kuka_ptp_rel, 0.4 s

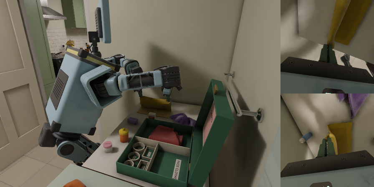R joints 136 50 -116 107 -87 57 111, 551 -228 921, 26 21 -94, -78 -53 -33, 4. L joints 124 -1 -97 100 -99 96 46, 429 -48 922, 27 18 -94, -77 -55 -33, 4. Torso joints 396. Base. Camera -237 -1012 1389, 53 77 -36, 82 -57 0

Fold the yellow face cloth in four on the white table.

R: PTP_REL {A1 -0.70, A2 8.45, A3 -4.22, A4 9.32, A5 -10.62, A6 -7.78, A7 4.94}
R: GRIP(5.9)
L: PTP_REL {A1 -1.36, A2 -7.65, A3 -4.26, A4 -0.06, A5 -3.32, A6 2.31, A7 8.25}
L: GRIP(5.8)
